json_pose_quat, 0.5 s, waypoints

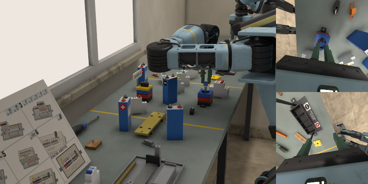R 392 -410 1062, 0 1 -100, -100 0 0, 73. L 331 85 968, 0 0 -100, 97 25 0, 16. Base. Camera -373 1483 1470, 57 -75 -34, -80 -60 -2
{"right": {"position": [0.392, -0.410, 1.062], "rotation": [0.003, -0.708, 0.706, 0.001], "gripper": 0.073}, "left": {"position": [0.331, 0.085, 0.968], "rotation": [0.000, 0.613, 0.790, 0.002], "gripper": 0.016}, "base": [0.000, 0.000, 0.000]}

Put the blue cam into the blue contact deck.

{"right": {"position": [0.392, -0.411, 1.062]}, "left": {"position": [0.332, 0.082, 0.957], "gripper": 0.001}}
